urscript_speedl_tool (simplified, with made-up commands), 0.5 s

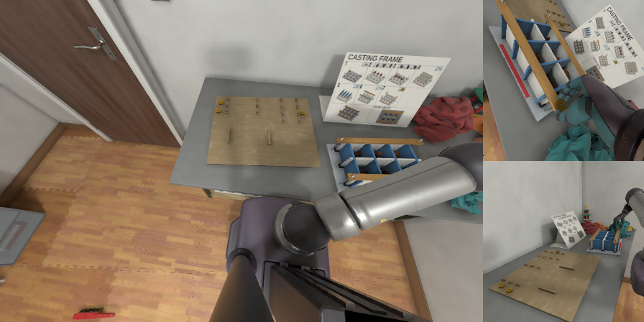R 741 553 209, 1 100 -1, -51 1 86, 23, tips 15 27 124, 24 65 125, 6 65 125, -10 40 66, -22 39 60. Base. Camera 671, 0 90 44, 100 0 0

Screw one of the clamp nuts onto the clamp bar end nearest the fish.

speedl(in_tool([0.000, 0.000, 0.001, -0.01, 0.00, -0.02]), a=5)
rq_move(240)
set_thumb([0.002, 0.018, -0.006])
set_index([-0.002, -0.008, -0.002])
set_middle([0.000, -0.007, -0.005])
set_ring([0.000, -0.001, -0.007])
set_little([0.002, 0.000, -0.008])
set_base([0.000, 0.000, 0.000])
